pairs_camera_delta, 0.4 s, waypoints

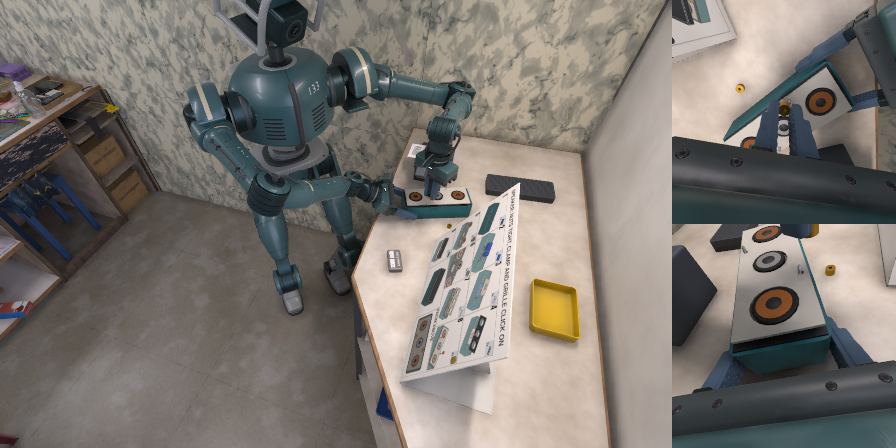R 232 -56 1131, 90 29 31, -1 74 -67, 80. L 271 -87 1040, 5 68 74, -61 -56 56, 12. Base. Camera 830, -6 -67 -74

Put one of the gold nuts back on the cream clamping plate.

R: position x=+0 y=+0 z=+0 rotation rx=+0.0 ry=+0.1 rz=-0.1 grip=-10 | L: position x=+1 y=+3 z=+21 rotation rx=-0.3 ry=-8.0 rz=-8.3 grip=-4 | base forward=+0 left=+0 turn_left=+0.0
